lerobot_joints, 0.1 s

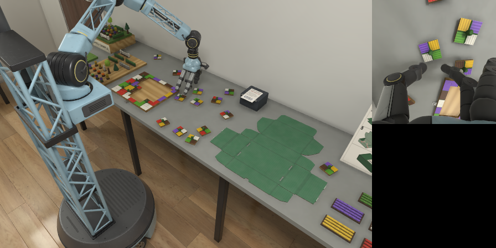R joints -31 66 -55 100 66 55 117, 732 -75 64, -2 0 -100, -99 -17 2, 34, tips 0 -30 176, 30 123 159, 0 27 178, -30 124 157. Torso joints 578. Base. Camera -286 -1077 999, 51 54 -66, 71 -70 -2
{"j1.pos": -31.0, "j2.pos": 65.9, "j3.pos": -54.9, "j4.pos": 99.9, "j5.pos": 66.5, "j6.pos": 54.5, "j7.pos": 117.1, "grip.pos": 22, "thumb_x.pos": 0.0, "thumb_y.pos": -29.5, "thumb_z.pos": 175.6, "index_x.pos": 30.3, "index_y.pos": 122.6, "index_z.pos": 158.9, "middle_x.pos": 0.0, "middle_y.pos": 27.3, "middle_z.pos": 178.1, "ring_x.pos": -30.3, "ring_y.pos": 124.4, "ring_z.pos": 157.3, "t1.pos": 577.6, "forward.pos": 0.0, "left.pos": 0.0, "turn_left.pos": 0.0}

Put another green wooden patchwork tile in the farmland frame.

{"j1.pos": -25.1, "j2.pos": 69.5, "j3.pos": -56.3, "j4.pos": 91.5, "j5.pos": 66.5, "j6.pos": 58.2, "j7.pos": 124.0, "grip.pos": 22, "thumb_x.pos": 0.0, "thumb_y.pos": -30.5, "thumb_z.pos": 176.0, "index_x.pos": 30.3, "index_y.pos": 125.6, "index_z.pos": 155.9, "middle_x.pos": 0.0, "middle_y.pos": 27.8, "middle_z.pos": 178.6, "ring_x.pos": -30.3, "ring_y.pos": 124.4, "ring_z.pos": 157.5, "t1.pos": 578.0, "forward.pos": 0.0, "left.pos": 0.0, "turn_left.pos": 0.0}
